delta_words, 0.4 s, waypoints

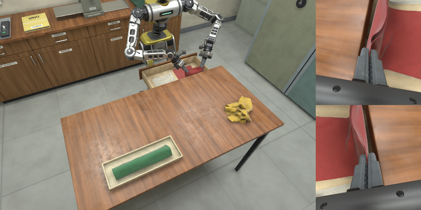R 233 1018 1219, 68 73 -6, 39 -43 -81, 2. L 360 1016 1280, -29 78 -56, -39 44 81, 2. Base. Camera 1845, 0 76 65, 100 -1 0

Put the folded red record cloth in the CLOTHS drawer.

R left 30 down 3 away 77 tipaway 5 tipleft 2 close 2 L left 31 down 3 away 77 tipaway 5 ccw 1 tipleft 1 open 3 B500500500
